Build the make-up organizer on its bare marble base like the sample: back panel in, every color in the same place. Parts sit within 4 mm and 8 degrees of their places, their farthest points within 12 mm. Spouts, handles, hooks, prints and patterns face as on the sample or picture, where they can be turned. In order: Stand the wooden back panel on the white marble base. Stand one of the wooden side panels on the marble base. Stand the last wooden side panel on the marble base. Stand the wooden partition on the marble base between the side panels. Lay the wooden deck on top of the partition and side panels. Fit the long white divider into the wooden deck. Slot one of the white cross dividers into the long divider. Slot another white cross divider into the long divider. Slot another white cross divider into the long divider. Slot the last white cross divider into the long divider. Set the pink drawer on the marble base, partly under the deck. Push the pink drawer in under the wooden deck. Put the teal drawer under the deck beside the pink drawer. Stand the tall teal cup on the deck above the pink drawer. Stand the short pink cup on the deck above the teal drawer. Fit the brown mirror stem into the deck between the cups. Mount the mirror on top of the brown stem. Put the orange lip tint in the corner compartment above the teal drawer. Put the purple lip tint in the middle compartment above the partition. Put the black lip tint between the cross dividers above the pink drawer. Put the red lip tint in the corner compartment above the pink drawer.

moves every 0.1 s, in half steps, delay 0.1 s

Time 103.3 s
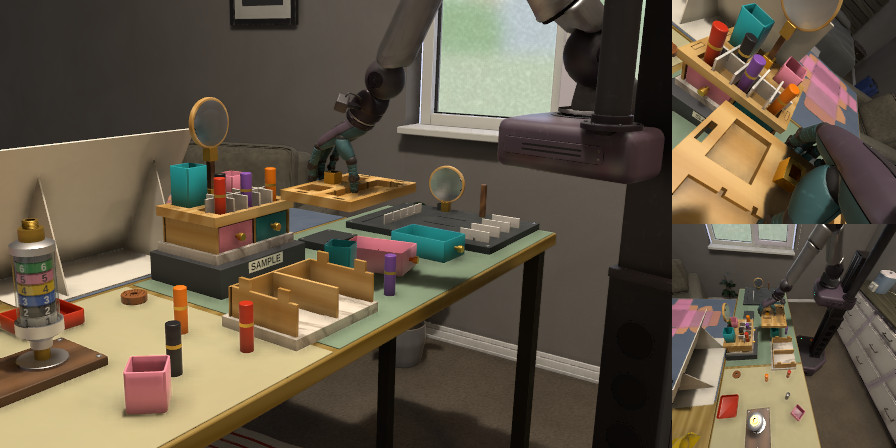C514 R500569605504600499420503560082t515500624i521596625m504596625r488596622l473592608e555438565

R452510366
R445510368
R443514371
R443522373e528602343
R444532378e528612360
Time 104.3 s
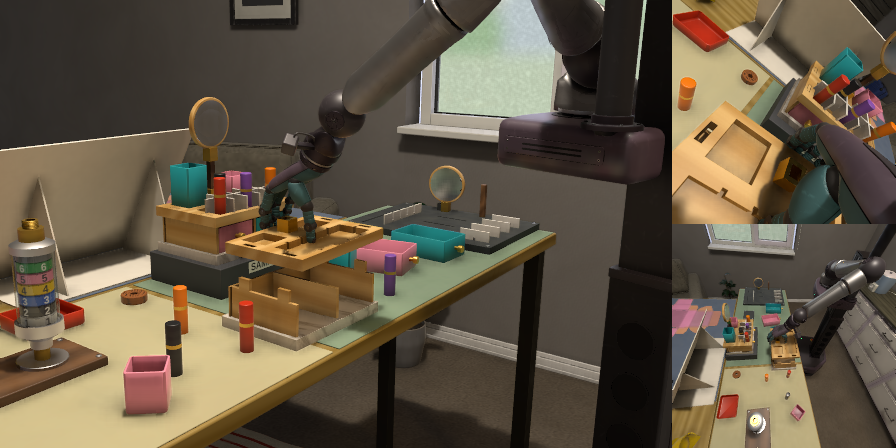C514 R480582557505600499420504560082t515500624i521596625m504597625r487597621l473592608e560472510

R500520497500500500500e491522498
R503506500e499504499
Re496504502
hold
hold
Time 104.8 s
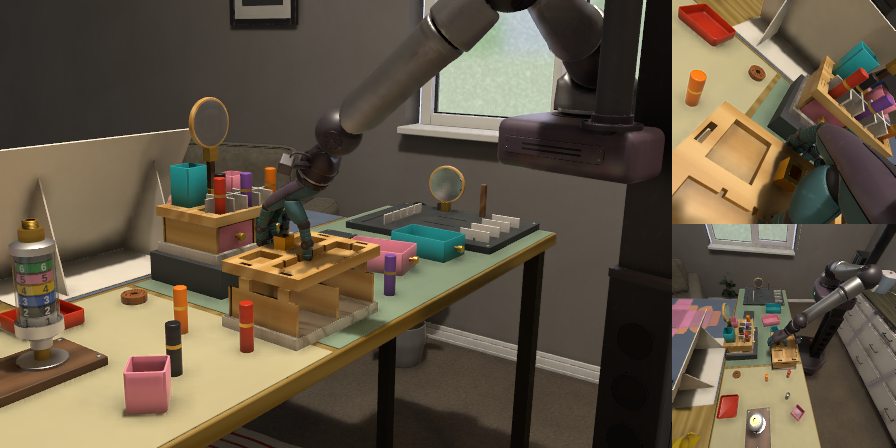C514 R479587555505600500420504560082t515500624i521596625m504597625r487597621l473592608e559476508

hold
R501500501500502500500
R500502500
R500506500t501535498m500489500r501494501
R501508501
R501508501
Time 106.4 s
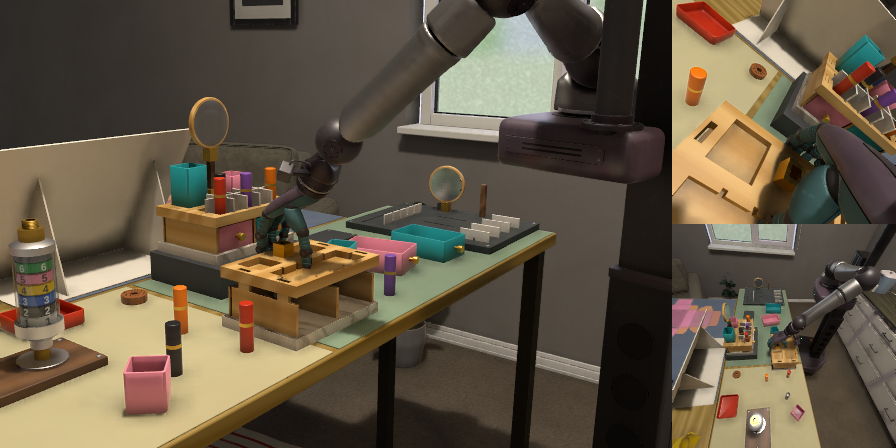C514 R479591555503600498421504561082t515500624i521596625m504596625r488596622l473592608e557478509

R503512500
R503512500
R503512500t502535498r500495500
R503512500
R503510500
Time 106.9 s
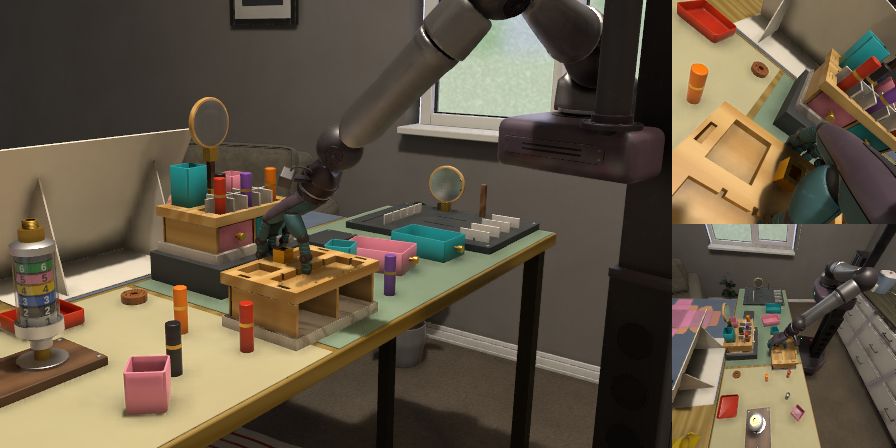C514 R479594555503600497421504561082t515500624i521596625m504596625r487596621l473592608e556479510

hold
hold
hold
R501498501
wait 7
Rt501525500i500486501m500493500r500496501
R501500501t500507501i500496501m500498500r500499500
R503502503t500499500i500501500m500501500r500501500l500501500
Rt500497500i500504500m500504500r500504500l500503499
Rt500495500i500504500m500506500r500505500l500506498
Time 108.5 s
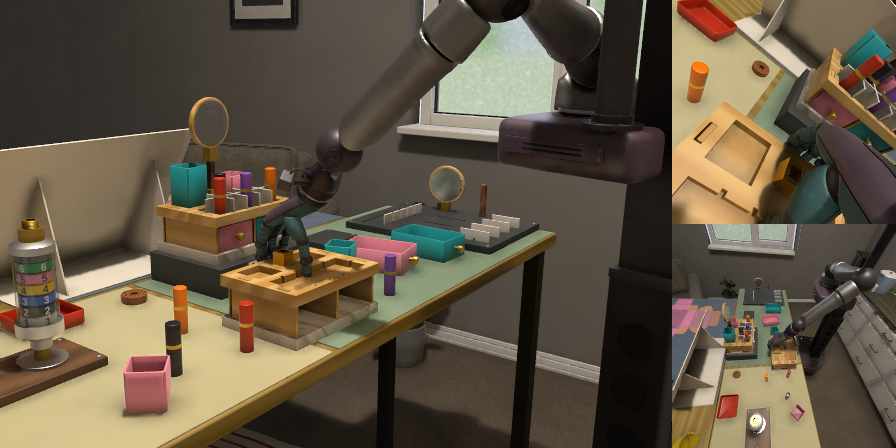C514 R478594555502600497421504561085t515497624i521597625m504598625r487597621l473593608e556480510

Rt500491499i500508499m500508500r500507500l500511495
R503500500t500491498i500504499m500504500l500508496
Rt500492498l499507497
hold
Rt501499500
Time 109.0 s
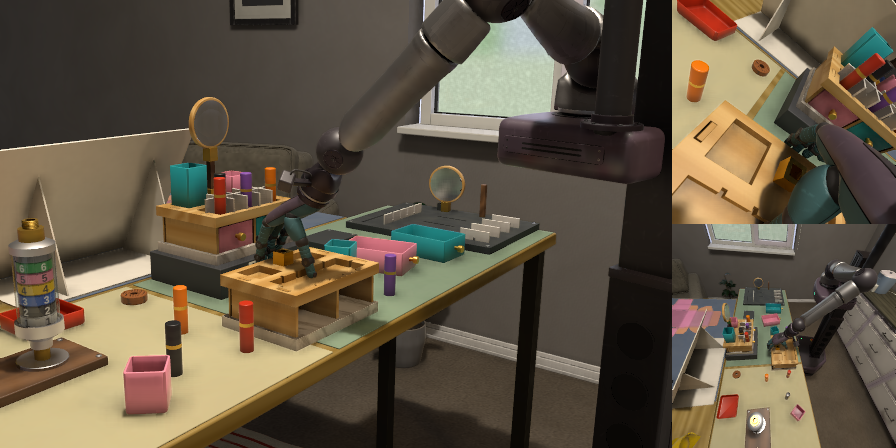C514 R479595555503600497421504561096t515487623i521604624m504605625r487605622l472602603e556480510

Rt500503501
hold
R501496501
R501484501
R501468501
R503452500
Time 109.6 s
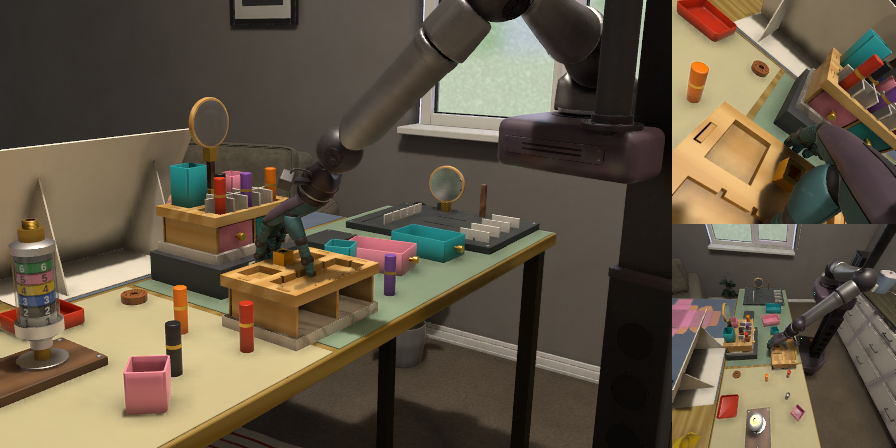C514 R479593555503600497421504561096t515489623i521604624m504604625r487605622l472604603e556479510

R503442500
R503438500
R501444501
R501462501
hold
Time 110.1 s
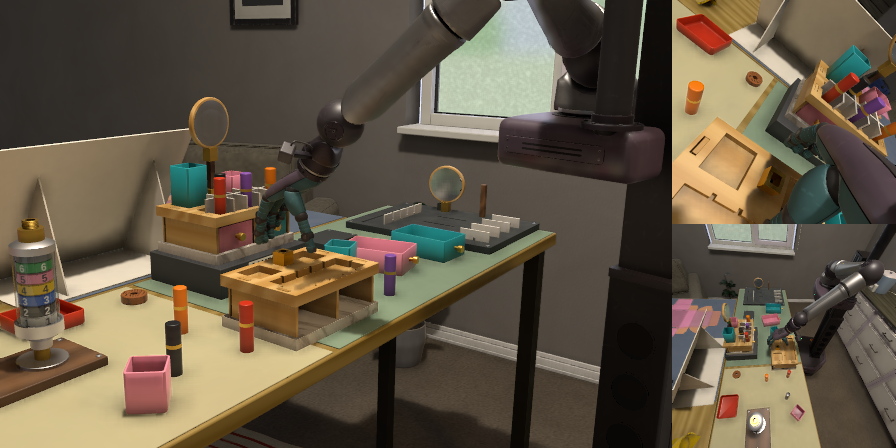C514 R479583555502600497421504561096t515489623i521604624m504604625r487605622l472604603e560473510

R503492500
hold
hold
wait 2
Ri501501500r500491501l500497502
Ri502501500m501501500r501459494l502477507
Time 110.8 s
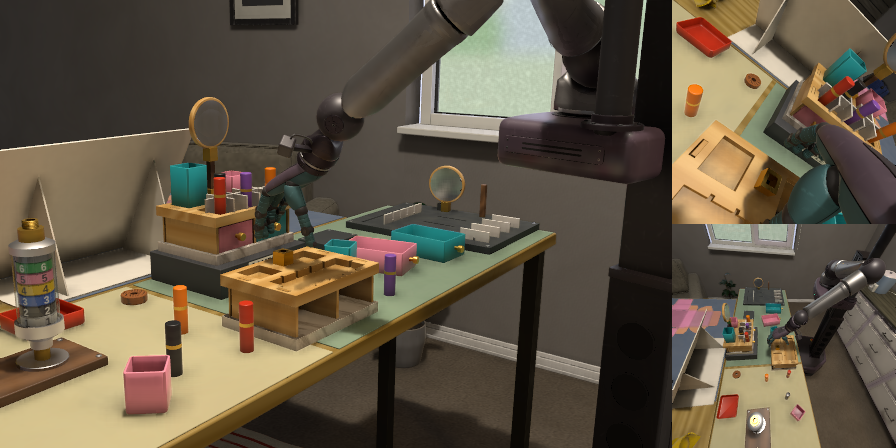C514 R479581555503600497421504561096t515489623i521604624m504604625r487603622l472603603e561471510

Rt500499500i503501500m502502500r502441471l506447497
Ri502501500r503450447l507439468
Rr502477453l504462451
hold
Rr500500493l500502485
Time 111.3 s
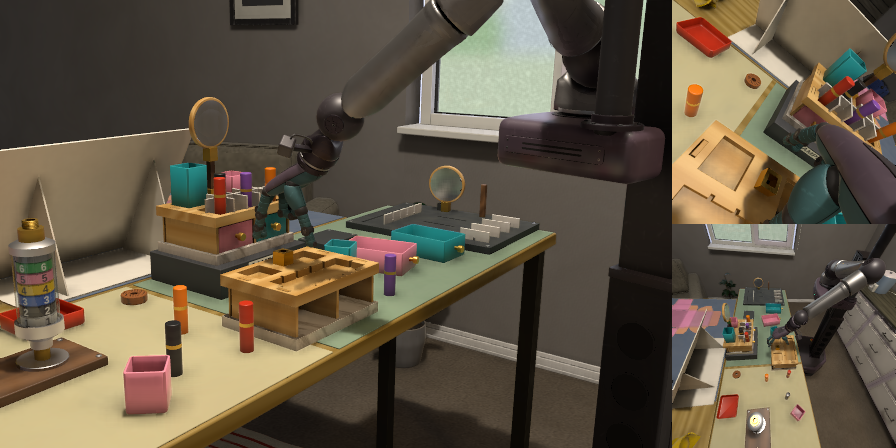C514 R479581555503600497421504561096t515488623i524606624m506606625r490540570l478537568e561471510

Rt500502501i500499501m500499500r500500498l501501496
R505488507t500516501i500488501m500488500
R509470517t500513501i500488501r500500499
R517456540t500512501i500487500m500488500
R528452570i500488500m500488500
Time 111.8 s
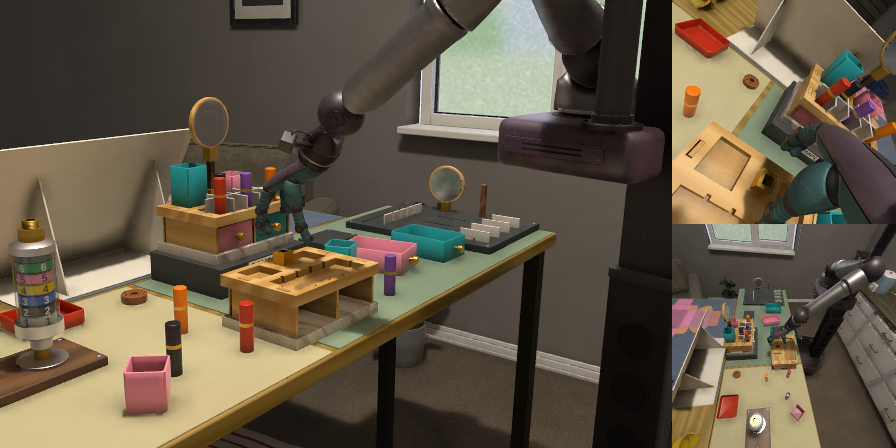C514 R479579556503600497421504561080t515499624i523594625m506595625r490540566l479539560e561470510

R541462597i500488500m500488500
R548474616t500502498i500488500m500488500
R555486627501500501500t500507499i500488500m500488500
R556494631t500509500i500488500m500488500
R556502631t500510500i500495500m500493500
